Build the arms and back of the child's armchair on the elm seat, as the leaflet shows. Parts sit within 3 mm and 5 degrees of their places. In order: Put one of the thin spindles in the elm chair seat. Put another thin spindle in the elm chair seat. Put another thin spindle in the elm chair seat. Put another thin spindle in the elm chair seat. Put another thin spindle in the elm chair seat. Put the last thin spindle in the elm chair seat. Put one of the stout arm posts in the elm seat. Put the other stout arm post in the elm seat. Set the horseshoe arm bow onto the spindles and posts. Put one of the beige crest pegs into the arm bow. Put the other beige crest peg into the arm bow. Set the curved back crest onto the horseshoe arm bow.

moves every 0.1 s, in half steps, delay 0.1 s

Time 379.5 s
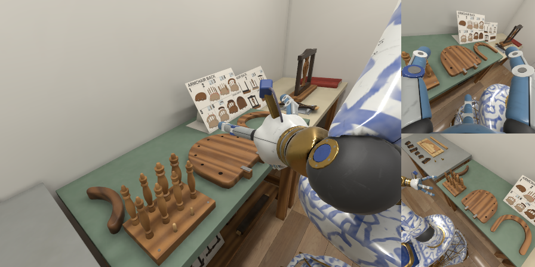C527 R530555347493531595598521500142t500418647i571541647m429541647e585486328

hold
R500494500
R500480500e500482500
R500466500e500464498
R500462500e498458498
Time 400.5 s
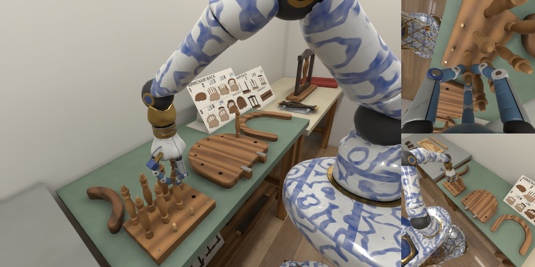C527 R474599366499600500429500570014t500486646i513507646m487508646e538492339

R500496500t500508496i489494494m511493494
R500486500t500509495i488493493m512492493
R500470500
R500454500
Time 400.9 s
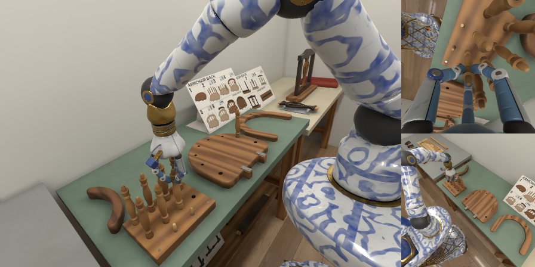C527 R474595366499600500429500570013t500486645i513507646m487508646e539491339

R501440504
R510432522
R523434546
R532458571
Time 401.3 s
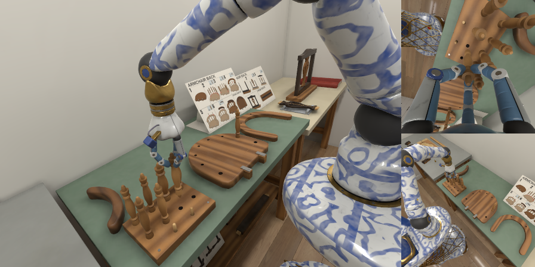C527 R477581371499600500429499570013t500486645i513507646m487508646e546486341

R540484590
R543498598
R546500599
R543500598e497504535
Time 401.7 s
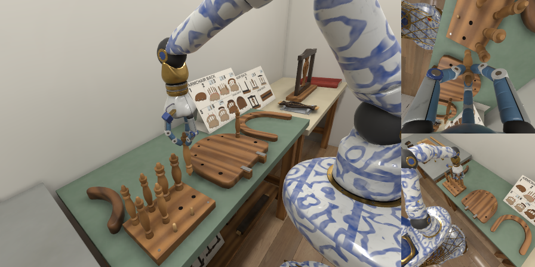C527 R485579392499600500429500570013t500486645i513507646m488508646e548484350

R541500598e493508536
R541500598
R543500598
R543498598
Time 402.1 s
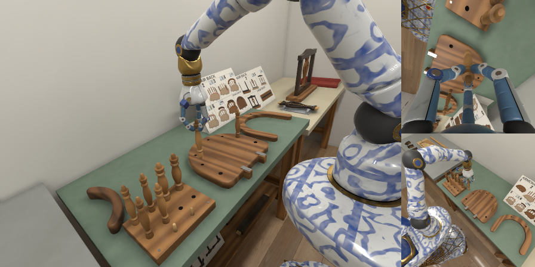C527 R495579414499600500429500570013t500486645i513507646m488508646e546486360

R543500598
R543500598
R542500600500500500500
R541500598
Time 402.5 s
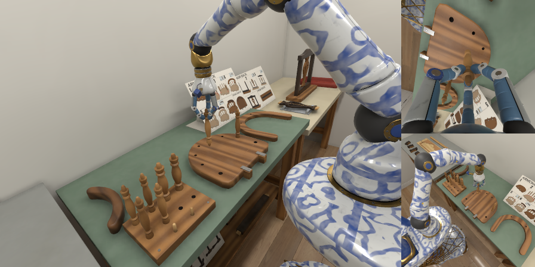C527 R503579434500600499429500570013t500486645i513507646m488508646e546489369

R543500598
R543500598e498536562
R543500598
R538508592
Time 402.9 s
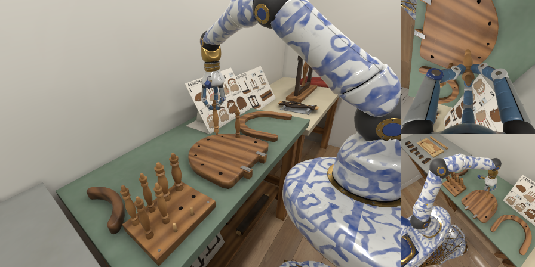C527 R513580459500600499428501570013t500486645i513507646m488508646e545499387

R537514585
R526516560
R515514538
R507506517
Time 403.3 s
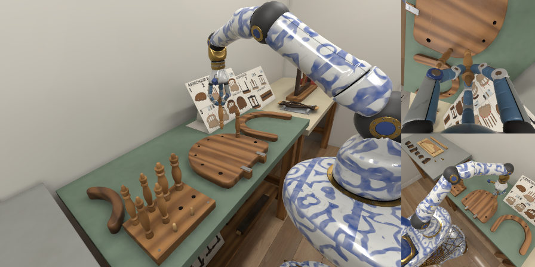C527 R518583473500600499428501570013t500486645i513507646m488508646e547507399

Rt500509496i487494494m511492494
hold
hold
R500514500
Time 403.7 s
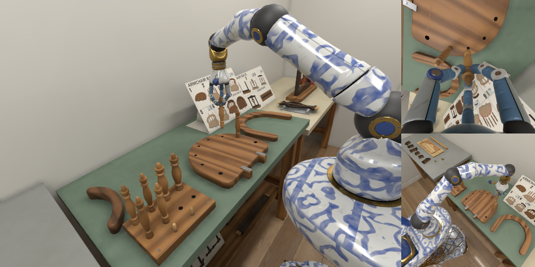C527 R519583474500600499429500570013t500486646i512507646m487507646e548507399

R500530500
R500538500
R500538502502498502500
R500532500
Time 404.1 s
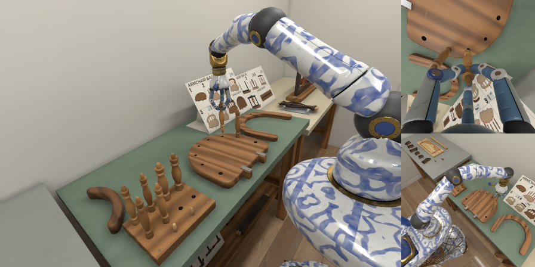C527 R519591474499600500428500570013t500486646i512507646m487507646e547509400

R500524500
R500522500
R500520500
R500518500
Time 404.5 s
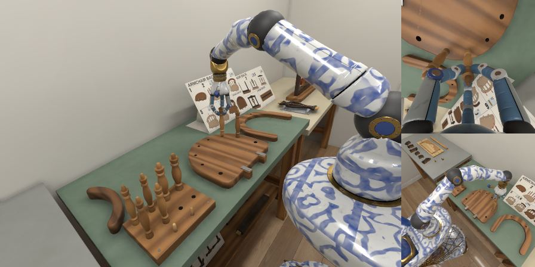C527 R519596474499600500428499569013t500486646i512507646m487507646e546511400

R500516500
R500510500
hold
hold
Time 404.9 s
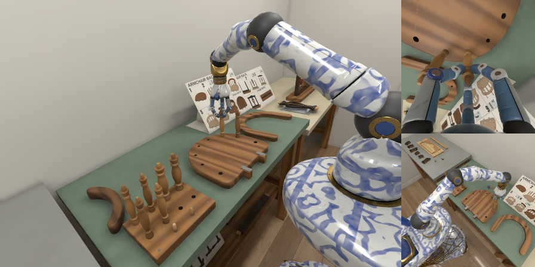C527 R519598474499600500428499569013t500486646i512507646m487507646e546512400

R500504500t500507497i491495495m509494495
Rt500502499i497498499m503498499
Rt500499500i501500500m499500500
Rt500499500i501501500m499501500
Rt500498500i501501500m498501500
Rt500498500i502501500m498501500
Rt500494500i506504500m495503500
Rt500491500i508505500m493505500
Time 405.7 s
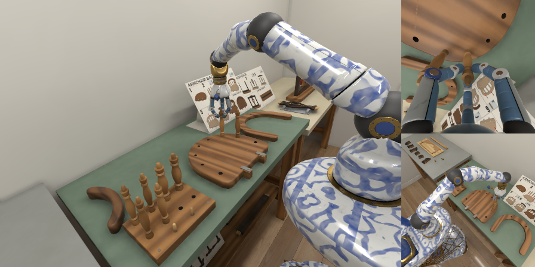C527 R519598474499600500428499569021t500481646i516509646m484509646e546512400

hold
Rt500497501i503502501m497502501
R500496500t500497501i503502501m497502501
R500482500i503502500m497502500
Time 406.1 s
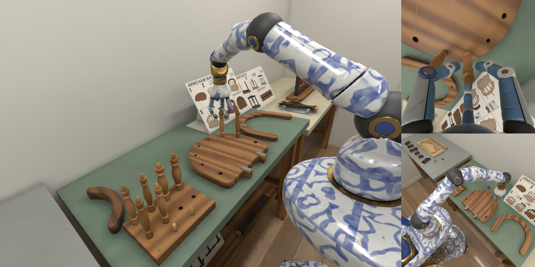C527 R519599474499600500428499569034t500474647i522512647m478513646e546512400

R500464500t500498500m498501500
R500440498
R499424494502500502500
R490424471509502506500e504442448
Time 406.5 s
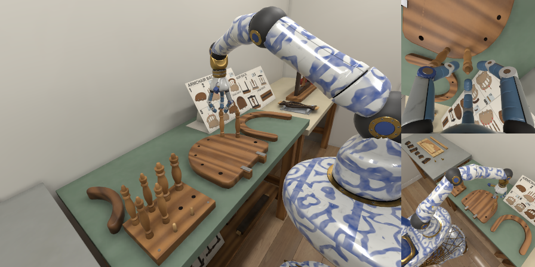C527 R518586473498600501428498569040t500472647i524514646m476514647e548506398

R479436443519502513500
R470464420524500518500
R468490410526500519500
R467500404524500520500
